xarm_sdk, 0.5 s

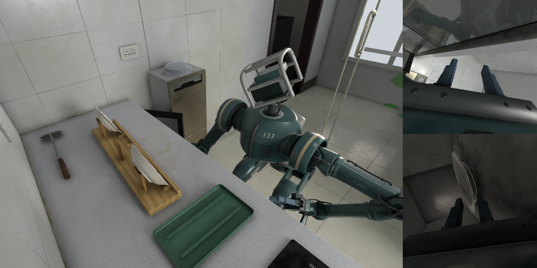R 471 -676 50, 91 -26 -32, -31 9 -95, 28. L 219 202 279, 68 -63 36, 19 63 75, 50. Base. Camera 832 479 1057, -52 -63 -58, -76 65 -3
right.set_servo_cartesian([471.0, -676.1, 49.9, -108.8, 0.3, -106.2])
right.set_gripper_position(220)
left.set_servo_cartesian([219.0, 202.4, 279.4, 64.2, 33.3, 32.2])
left.set_gripper_position(385)
base.move(0.0, 0.0, 0.0)

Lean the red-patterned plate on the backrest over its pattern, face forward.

right.set_servo_cartesian([507.2, -686.0, 29.9, -108.9, 0.2, -106.2])
left.set_servo_cartesian([218.9, 202.4, 279.4, 64.1, 33.3, 32.3])
base.move(-0.2, 0.0, 0.0)
